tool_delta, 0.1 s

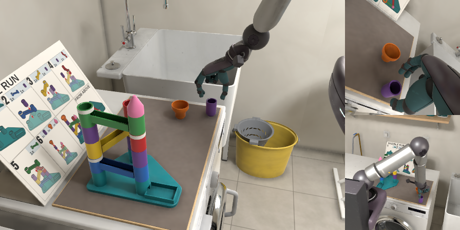R 122 563 929, -1 100 -1, -94 0 35, 54, tips 15 12 124, 24 81 126, 6 81 125, -10 40 66, -22 40 59. Base. Camera 1505, -1 57 82, 100 2 0

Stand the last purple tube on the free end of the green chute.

R500501501500500500493t500505500i500495500m500495501r500500499l500500500
